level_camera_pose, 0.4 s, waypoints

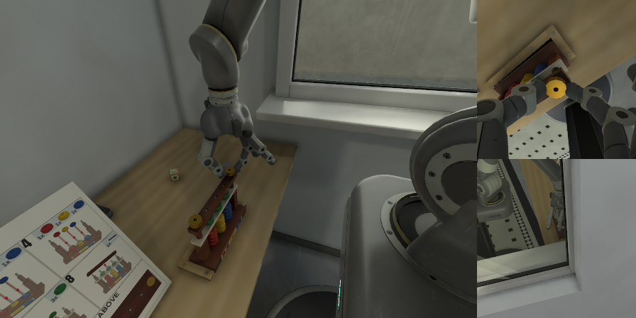R -38 336 428, 0 100 0, 89 0 45, 23, tips 0 -25 175, 30 94 176, 0 21 178, -30 108 170. Base. Camera 511, -3 59 81, 100 5 0
R491584357500600500589500545023t500500500i500500500m500500500r500500500 B500500500

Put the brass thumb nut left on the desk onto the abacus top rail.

R490584357500600500594500467008t500508497m500487496
